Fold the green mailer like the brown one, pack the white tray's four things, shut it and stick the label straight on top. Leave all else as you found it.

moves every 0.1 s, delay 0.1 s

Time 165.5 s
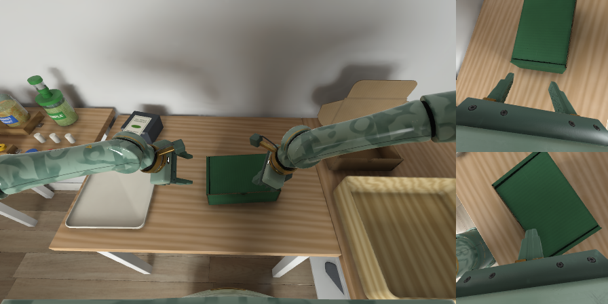C552 R525630330466593515544501590000e601539302 L470626338548577542505545411065e385564278 E500552

R526493509492529501500e514491492 L488491495515501498496
R526493509492529501500e513492492 L494496499508501499500
R526493508491529501500e513492492 L498499500503500500496
R526493508491529502500e512493492
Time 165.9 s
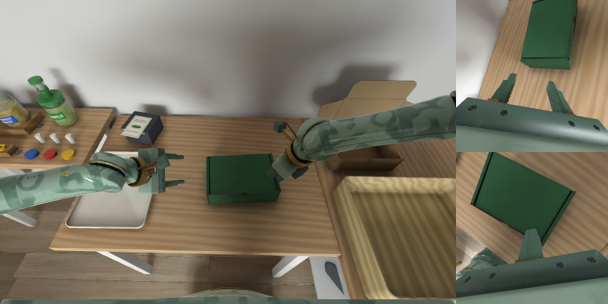C552 R536627334472594517578512562000e607536299 L467624337550569552504558418057e381565271 E500552

R526493508492529502500e514498490 L500500499500500500496
R525493508492528501500e513502490 L500500499
R524494508492527501500 L500500499500500500496
R518494506494521501500 L500500500
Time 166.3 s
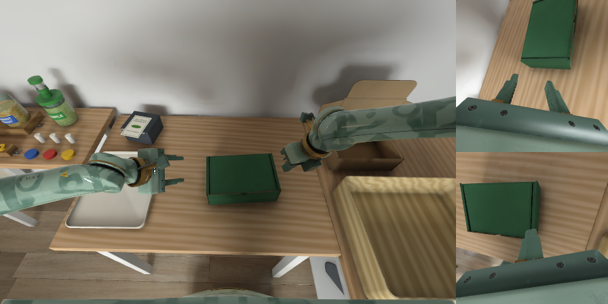C552 R547624338477596517596519522000e612535294 L467624337550569552504558419049e381565271 E500552

R512496504496514501500 L500500500500500500496
R506499502498507500500
R502500500 L500500500500500500496
hold
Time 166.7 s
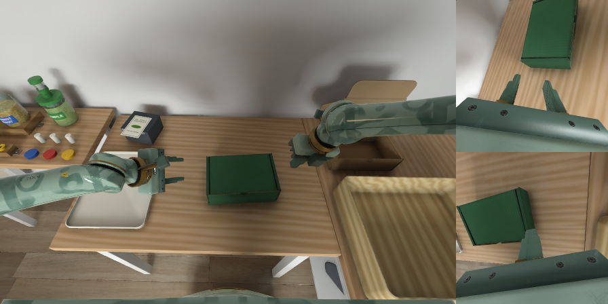C552 R551624339478596516598520509000e614534293 L467624337550569552504558419041e381565271 E500552

R500499500500500500500 L500500499500500500496
hold
L500499500500500500496
L500499500
